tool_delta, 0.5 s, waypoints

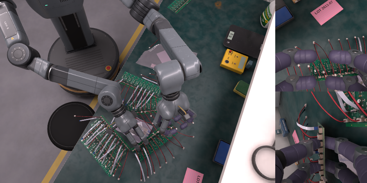R 23 960 144, 51 58 -64, -29 82 50, 0, tips 22 -6 174, 22 9 175, -22 10 174, -22 -6 174. L 157 814 188, 22 88 -42, -88 0 -47, 16, tips 22 19 153, 22 -16 152, -22 -16 151, -22 16 151. Camera 1006, 1 92 39, 100 -1 0

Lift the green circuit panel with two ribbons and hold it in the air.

R500472507508500500500t500539472i500445454m500448458r500551457 L483416444511497479484t500485494i500521490m500522490r500478490
